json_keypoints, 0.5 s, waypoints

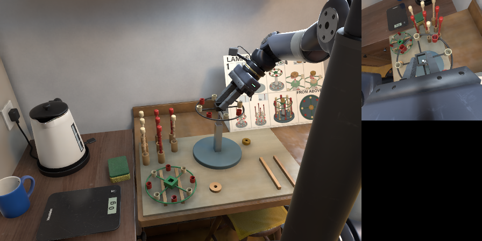R 505 247 210, -19 64 -74, 95 30 1, 30. Base. Camera -265 261 623, 84 13 -53, 14 -99 -2
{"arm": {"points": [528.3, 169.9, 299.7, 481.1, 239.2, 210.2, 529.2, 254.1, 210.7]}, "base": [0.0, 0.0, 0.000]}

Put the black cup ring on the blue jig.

{"arm": {"points": [525.4, 168.7, 199.1, 493.6, 242.1, 109.0, 512.7, 248.0, 109.4]}}
